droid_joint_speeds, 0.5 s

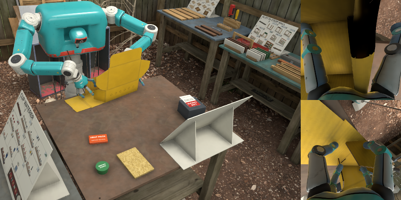R joints 55 36 -48 88 86 -75 -47, 488 -82 806, -6 54 -84, -11 83 54, 80, tips 0 -47 123, 47 0 123, 0 46 123, -39 0 123. L joints 69 50 -73 99 77 -79 23, 471 202 774, 4 -1 -100, -76 65 -4, 126, tips 0 96 107, 96 0 108, 0 -101 104, -96 0 108. Torso joints 372. Base. Camera 1822 -606 1706, -67 50 -55, 54 84 9

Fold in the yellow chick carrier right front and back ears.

[0.01, -0.12, 0.00, -0.05, -0.02, 0.06, 0.03, 0.41, 0.000, -0.005, 0.000, 0.006, 0.000, 0.000, 0.000, 0.006, 0.000, -0.024, 0.000, -0.006, 0.00, 0.00, 0.00, 0.00, 0.00, 0.00, 0.00, 0.00, 0.000, 0.000, 0.000, 0.000, 0.000, 0.002, 0.000, 0.000, 0.000, -0.002, 0.000, 0.000, 0.000, 0.000, 0.000, 0.000]
